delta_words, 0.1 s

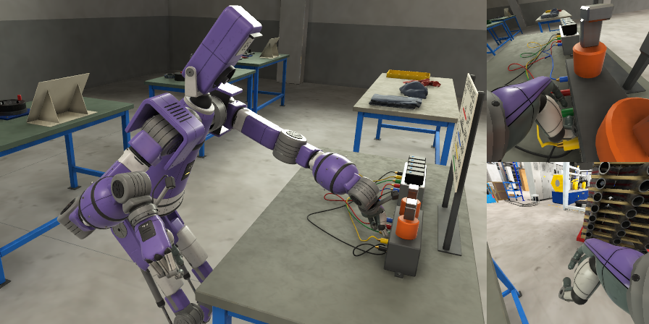R -120 561 800, 50 87 7, 13 0 -99, 10, tips 18 29 106, 18 65 108, 6 43 74, -10 40 66. L 482 696 1214, 39 90 -19, -22 -10 -97, 12, tips 18 -28 106, 17 -66 108, 7 -44 74, -10 -41 66. Base. Camera 739, 1 35 94, 100 -3 0

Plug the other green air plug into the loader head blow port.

R right 0 open 13t498490500i499511499m500500500r500500500 L left 3 up 10 away 2 tipaway 0 open 20t496515502i496483501m500500500r500500499 B500500500
